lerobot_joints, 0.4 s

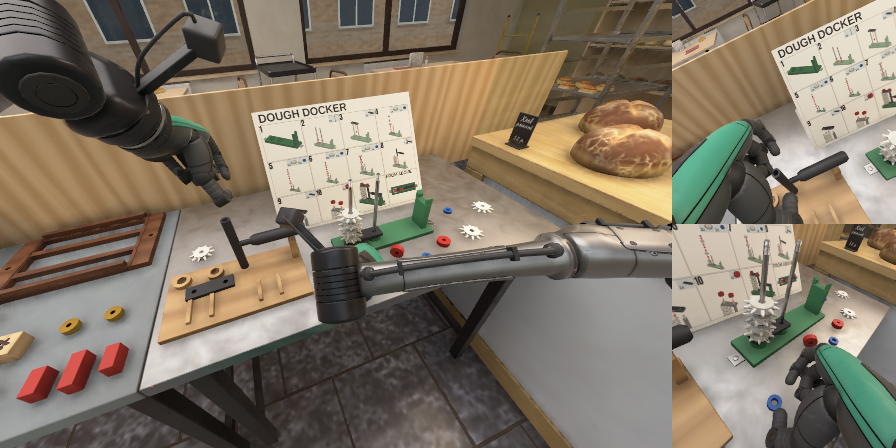R joints 107 16 -101 114 45 -92 145, 498 66 45, 24 34 -91, 82 -58 -1, 18, tips 17 24 107, 17 70 108, 7 44 74, -10 40 66, -22 39 60. L joints 125 75 -84 130 74 -88 89, 500 240 228, 14 -24 -96, -87 -50 0, 30, tips 16 -16 107, 16 -78 107, 6 -43 74, -10 -40 66, -22 -39 59. Torso joints 135. Base. Head 10 24. Camera 213 17 418, 75 16 -64, 17 -98 -5
{"right_j1.pos": 107.2, "right_j2.pos": 16.2, "right_j3.pos": -101.3, "right_j4.pos": 114.4, "right_j5.pos": 45.1, "right_j6.pos": -92.2, "right_j7.pos": 145.4, "right_grip.pos": 19, "right_thumb_x.pos": 16.6, "right_thumb_y.pos": 23.9, "right_thumb_z.pos": 106.6, "right_index_x.pos": 17.0, "right_index_y.pos": 69.8, "right_index_z.pos": 108.3, "right_middle_x.pos": 6.5, "right_middle_y.pos": 43.6, "right_middle_z.pos": 74.1, "right_ring_x.pos": -10.0, "right_ring_y.pos": 40.2, "right_ring_z.pos": 66.4, "right_little_x.pos": -21.6, "right_little_y.pos": 38.7, "right_little_z.pos": 59.5, "left_j1.pos": 125.3, "left_j2.pos": 75.1, "left_j3.pos": -84.1, "left_j4.pos": 130.0, "left_j5.pos": 73.7, "left_j6.pos": -88.4, "left_j7.pos": 88.7, "left_grip.pos": 31, "left_thumb_x.pos": 15.6, "left_thumb_y.pos": -15.6, "left_thumb_z.pos": 107.3, "left_index_x.pos": 16.1, "left_index_y.pos": -77.7, "left_index_z.pos": 107.2, "left_middle_x.pos": 6.5, "left_middle_y.pos": -43.5, "left_middle_z.pos": 74.3, "left_ring_x.pos": -10.2, "left_ring_y.pos": -39.9, "left_ring_z.pos": 65.7, "left_little_x.pos": -21.7, "left_little_y.pos": -39.0, "left_little_z.pos": 59.2, "t1.pos": 134.6, "forward.pos": 0.0, "left.pos": 0.0, "turn_left.pos": 0.0, "pan.pos": 10.0, "tilt.pos": 24.0}

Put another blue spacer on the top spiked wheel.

{"right_j1.pos": 105.5, "right_j2.pos": 15.3, "right_j3.pos": -102.9, "right_j4.pos": 113.1, "right_j5.pos": 42.9, "right_j6.pos": -91.0, "right_j7.pos": 146.4, "right_grip.pos": 18, "right_thumb_x.pos": 16.6, "right_thumb_y.pos": 23.9, "right_thumb_z.pos": 106.6, "right_index_x.pos": 17.0, "right_index_y.pos": 69.3, "right_index_z.pos": 108.2, "right_middle_x.pos": 6.6, "right_middle_y.pos": 43.6, "right_middle_z.pos": 74.2, "right_ring_x.pos": -10.0, "right_ring_y.pos": 40.2, "right_ring_z.pos": 66.3, "right_little_x.pos": -21.3, "right_little_y.pos": 39.1, "right_little_z.pos": 59.2, "left_j1.pos": 125.5, "left_j2.pos": 75.8, "left_j3.pos": -83.9, "left_j4.pos": 129.8, "left_j5.pos": 74.4, "left_j6.pos": -88.6, "left_j7.pos": 87.5, "left_grip.pos": 32, "left_thumb_x.pos": 15.3, "left_thumb_y.pos": -15.4, "left_thumb_z.pos": 107.3, "left_index_x.pos": 16.1, "left_index_y.pos": -77.8, "left_index_z.pos": 107.2, "left_middle_x.pos": 6.5, "left_middle_y.pos": -43.5, "left_middle_z.pos": 74.4, "left_ring_x.pos": -10.3, "left_ring_y.pos": -40.0, "left_ring_z.pos": 65.8, "left_little_x.pos": -21.4, "left_little_y.pos": -39.0, "left_little_z.pos": 59.2, "t1.pos": 135.7, "forward.pos": 0.0, "left.pos": 0.1, "turn_left.pos": 0.0, "pan.pos": 9.8, "tilt.pos": 24.0}
